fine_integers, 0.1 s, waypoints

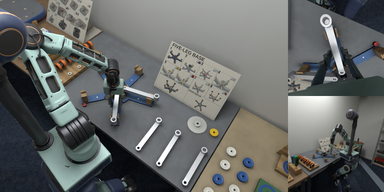R 318 146 82, 0 0 -100, -71 70 0, 37. Base. Camera -66 -431 1091, 43 41 -80, 73 -68 4
31777,14605,8238,12079,-28955,33,3653,0,0,0

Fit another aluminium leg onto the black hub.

31779,14516,10443,12276,-28943,8,3653,9,12,2
